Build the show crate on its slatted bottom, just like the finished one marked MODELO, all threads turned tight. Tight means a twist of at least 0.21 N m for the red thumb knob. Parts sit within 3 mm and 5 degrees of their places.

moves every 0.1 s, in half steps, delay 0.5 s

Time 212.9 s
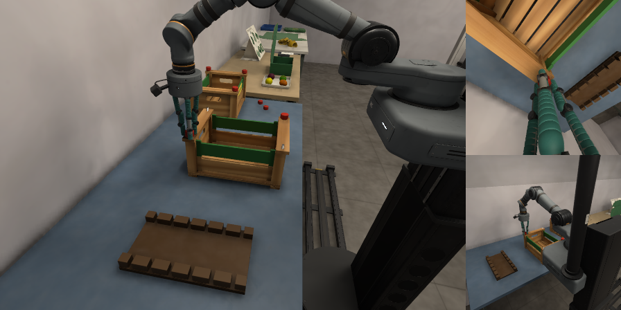C534 R467599429501600501593499464027e517497421

R502500500506602499512
R502500500505564497500
hold
hold
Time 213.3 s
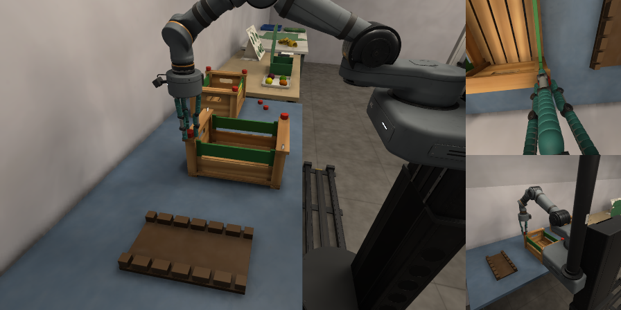C534 R467599429502600501526500403027e516497419

R498500500502492500500
R498500500500456500500
R500500500498416500500
R502500500498400498500
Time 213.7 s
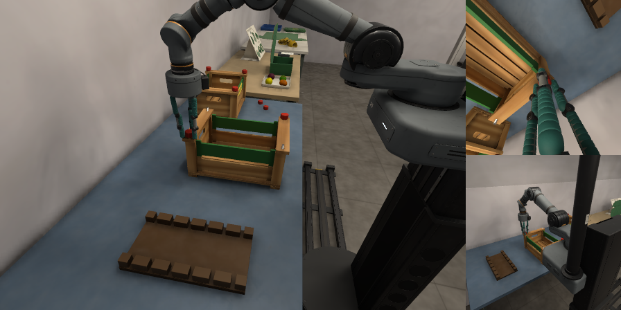C534 R467599429504600502477502403037e516498418

R500500500498398498500
R498500500498396498500
R500500502498398500500
R500500500498398500500
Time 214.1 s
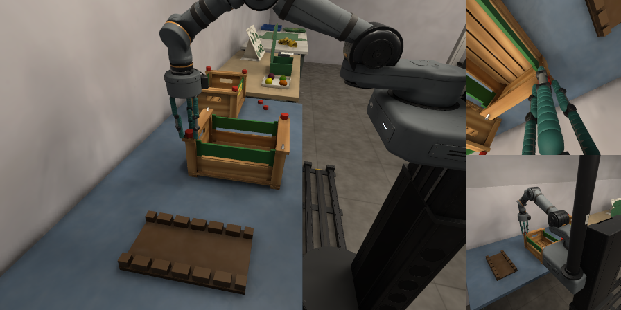C534 R467599429503600503500503400040e516498417

R500500500498398498500
R500500500498396498500
R500500500498396498500
R500500500498398498500
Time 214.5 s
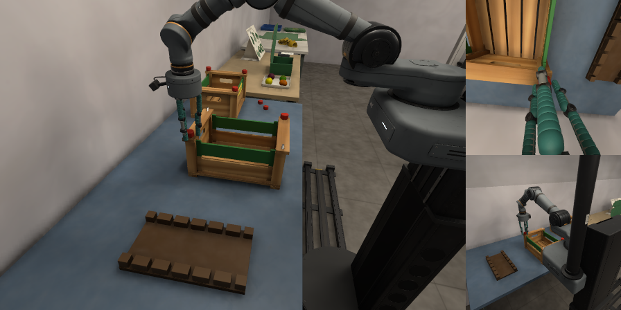C534 R467599429502600504578501437040e517497419

R500500500498398498500
R500500500497398497500
R500500500497398497500
R500500500498398498500
